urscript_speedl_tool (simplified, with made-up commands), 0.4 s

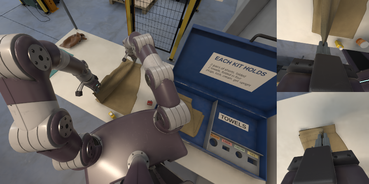R -33 722 663, 14 96 25, 89 -1 -46, 7. L -263 616 311, 0 100 1, 88 0 -47, 5. Base. Head -20 64. Camera 1612, 0 90 44, 100 0 0

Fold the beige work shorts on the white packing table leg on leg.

right: speedl(in_tool([0.000, 0.002, -0.001, -0.01, 0.00, 0.00]), a=5)
right: rq_move(239)
left: speedl(in_tool([-0.001, 0.002, -0.001, -0.01, 0.00, 0.00]), a=5)
left: rq_move(255)
set_base([0.001, 0.001, 0.000])
set_head([0.00, 0.00])
